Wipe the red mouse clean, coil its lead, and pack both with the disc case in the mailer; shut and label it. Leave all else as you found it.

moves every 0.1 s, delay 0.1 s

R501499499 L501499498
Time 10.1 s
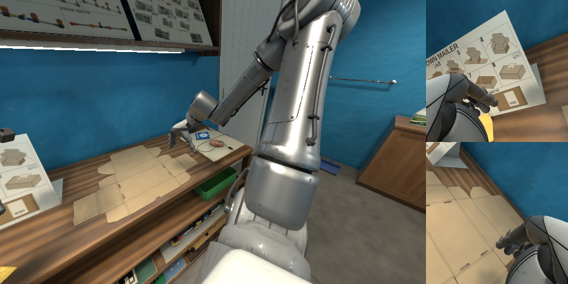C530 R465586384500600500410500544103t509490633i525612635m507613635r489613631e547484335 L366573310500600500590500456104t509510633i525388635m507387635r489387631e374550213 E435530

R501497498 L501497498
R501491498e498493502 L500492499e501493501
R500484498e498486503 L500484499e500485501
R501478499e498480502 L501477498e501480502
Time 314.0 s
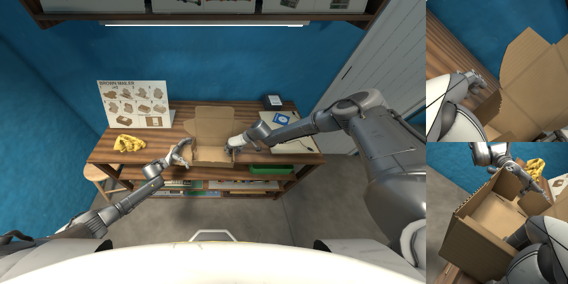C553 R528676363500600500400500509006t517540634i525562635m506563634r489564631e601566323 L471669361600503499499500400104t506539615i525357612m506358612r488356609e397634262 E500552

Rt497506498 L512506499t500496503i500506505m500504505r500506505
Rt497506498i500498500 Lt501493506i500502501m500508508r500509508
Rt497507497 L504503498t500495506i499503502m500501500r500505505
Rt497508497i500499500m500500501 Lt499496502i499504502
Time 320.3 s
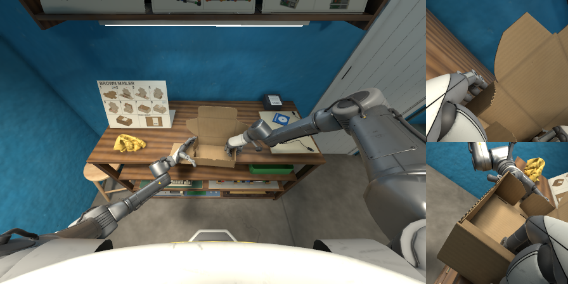C553 R528676363500600500400500509011t516534636i525561635m506562635r489564631e601566323 L478670363600504497497500400104t506537616i525359613m506359613r489362613e401635265 E500552

Rt499512497 L504504497t499498501i499506504m500503502
Rt499512497 L503505497
Rt499512497 L503505497
Rt499513497 Lt499497502i499505504
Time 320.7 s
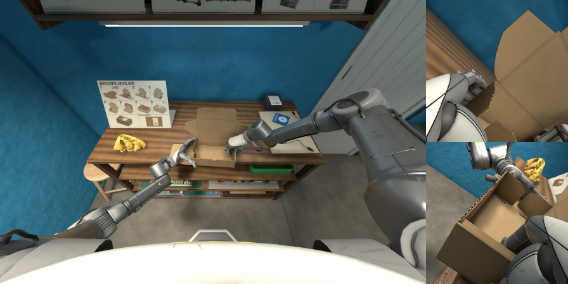C553 R528676363500600500400500509011t516534635i525561635m506562635r489564631e601566324 L478671363600506498498500400104t506538616i525360614m507360614r489362613e401636265 E500552

Rt499513497 Lt499496502m500501501
Rt499512497 Lt499496502
Rt499512497 Lt499497502
Rt499512497
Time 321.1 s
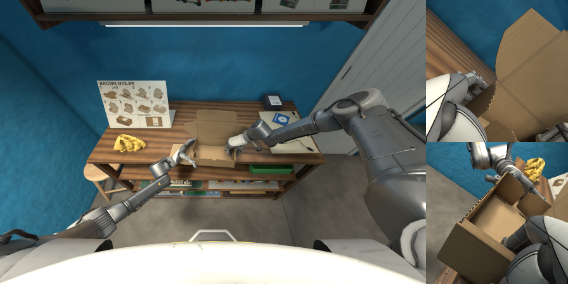C553 R528676363500600500400500509010t516535635i525561635m506562635r489564631e600566324 L479671363600507498498499400104t506537616i525361615m507360614r489362613e401635265 E500552

Rt499512497
Rt499512496 L502500497
Rt499512496 L502498497
Rt499512497 L503497497
Rt499512497 L503496497t499497502i500503502
Rt499513497
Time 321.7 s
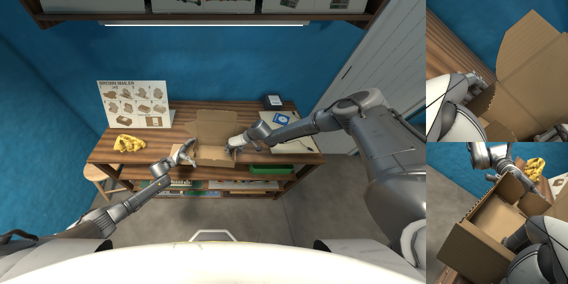C553 R528676363500600500400500509011t516534635i525561635m506562635r489564631e601566323 L479670363600506498498499400104t506537616i524361615m507360614r489362613e401636264 E500552

Rt499513497 L504498498
Rt499513497 L504499498
Rt499513497 L504499498t499497502
Rt499513496 L505499498t499496502i501503502
Rt499513496 Lt499496502m499501501
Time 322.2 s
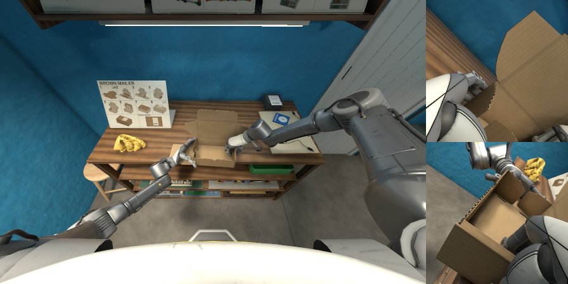C553 R528676363500600500400500509011t516534635i525561635m506562635r489564631e601566323 L479670363600504498498499400104t506538616i525361615m507360614r489361612e401636264 E500552

Rt499513496 L505499498t499496503
Rt499513497 Lt499496503
Rt499513497 Lt499496503i500502502
Rt499513497 Lt499496503
Rt499513496 L502499498t499497502i500502501m500501500
Rt499513496 L494499499t500499500i500501500m500501500r500501500
Rt499513496 L487500499t500500499i500500499m500500499r500500499
Rt499511497 L482500500i500499499m500499499r500499499
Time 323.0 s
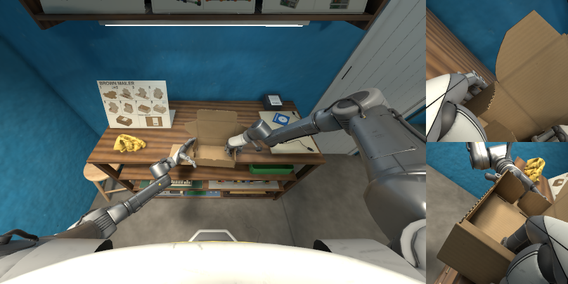C553 R528676363500600500400500509008t516537635i525561635m506562635r489564631e600566323 L478670363600504498498499400104t506538615i525360615m506360614r489361612e401636264 E500552

Rt498507498m500498499 L481499500m500498498r500498499
Rt498506498i499497499 L488499500t500502499i500497497r500496497
Rt497506498 L496500499i500498498
Rt497506498
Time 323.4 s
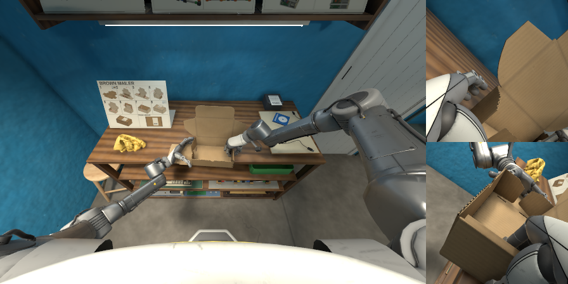C553 R528676362500600500400500509006t517541634i525563635m506563635r489564631e600566323 L472670363600504498498500400104t506538616i525359613m506358613r489359610e398634264 E500552

Rt497506498
Rt497506498 L499499501501502499500m501500500
Rt497506498 L496500506501508499500
Rt497506498 L493500511500514500500
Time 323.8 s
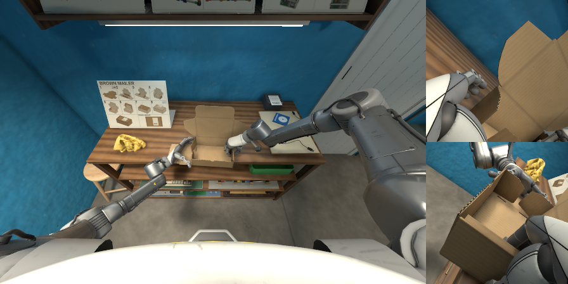C553 R528676363500600500400500509006t517540634i525562635m506563635r489564631e600566323 L472670363600504497497500400104t506539615i525358612m506358612r489357608e398634265 E500552

Rt497505498 L491500514500516500500
Rt497505498 L494500512500514499500
Rt497505499m500497499 L508499505501509499500
Rt497505499 L500500499500500500500
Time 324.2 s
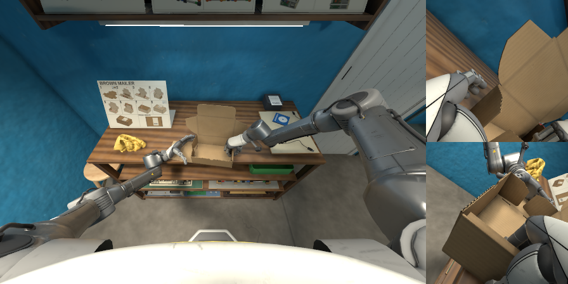C553 R527676363500600500400500509006t517540634i525563636m506563635r489564631e600566324 L470670367598505480480499402104t506539615i525358612m507358612r489357608e398628280 E500552

Rt497506498m500498499
Rt497506498
Rt497506498i500496499
Rt497506498
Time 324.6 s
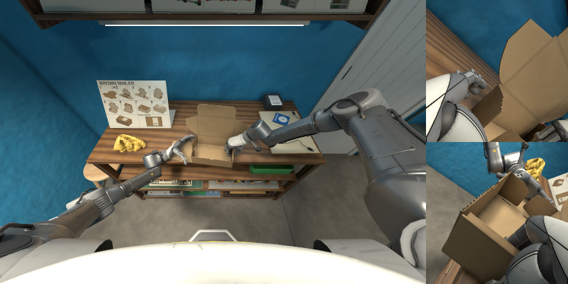C553 R528676362500600500400500509005t517540634i525563635m506562635r489564631e601566323 L470670367598505480480499402104t506539615i525358612m507358612r489357608e398628279 E500552

Rt497509497i499494499m500497499 L500498498
Rt498521492i498488496m500493497r500498500 L500495497
Rt501534484i496481492m500490495r500496499 L499491495
Rt501537480i496479490m500489494 L497489495
Rt501537481i496478490r500496499 L497491495
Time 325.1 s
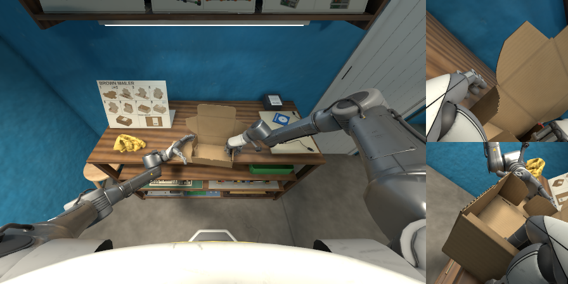C553 R528677362500600500400500509003t517542634i525562636m507561635r489562631e601566323 L470668366598505480480499402104t506539615i525358612m507358612r489357608e396627278 E500552

Rt501536481 L497496495501498504500
Rt500536481m498488494 L496501496502496509500
Rt501536481i494480491r500496499 L495503497502495511500
Rt501537480 L495503497502495511500
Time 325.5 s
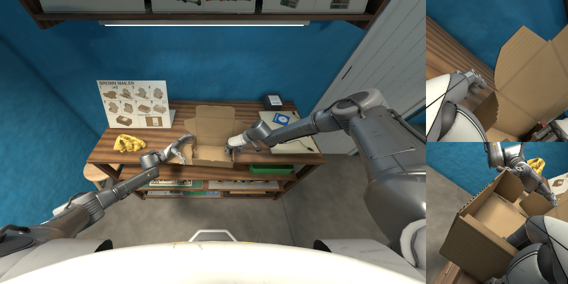C553 R528677362500600500400500509002t517542634i528560635m507561634r489562631e601566323 L468667364598511483483499402104t506539615i525358612m507358612r489357608e391626274 E500552

Rt500537481 L495503497502495511500
R500499499500499500500t500536481i500477489 L496503497502496511500
R500499499t499535481i501475488 L498502498502497507500
Rt499535481
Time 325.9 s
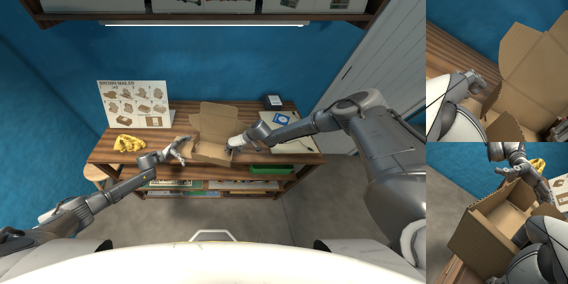C553 R528677362500600500400500508002t517542634i520562636m505560634r489559630e600566323 L466670364596528490490500401104t506539615i525358612m507358612r489357608e385624270 E500552

Rt499536481i497477489
Rt499536481i496480491m500490495r500496499
Rt499537481
Rt499537481i494481492
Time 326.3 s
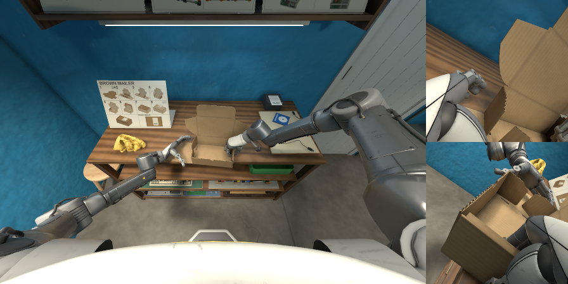C553 R528676362500600500400500508002t517541634i527561635m505560634r489560631e600566323 L466670364595530492491500400104t506539615i525358612m507358612r489357608e385625269 E500552

Rt498537481i493482492r500495498 L501499500500501500500
Rt498537481 L504499507500506501500
Rt498536481i496478490 L507499514500511503500
Rt498536481i495479490 L510499515500510503500
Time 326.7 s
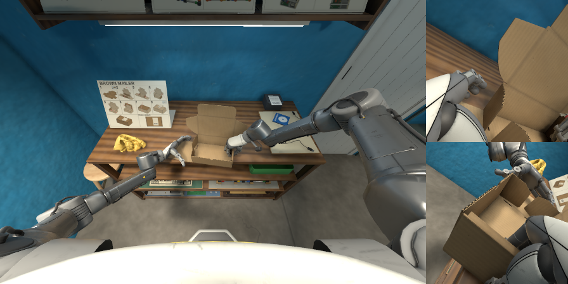C553 R528676363500600500400500508003t517542634i526561636m505561634r489560631e600566324 L466670365595530488487500401104t506539615i525358612m507358612r489357608e386624272 E500552

Rt498536481 L514499510500507502500
Rt497536481i498478490 L519499502501504501500
Rt497536481i503476488 L521498497501502501500
Rt496535481i500475488m501490495 L517498492
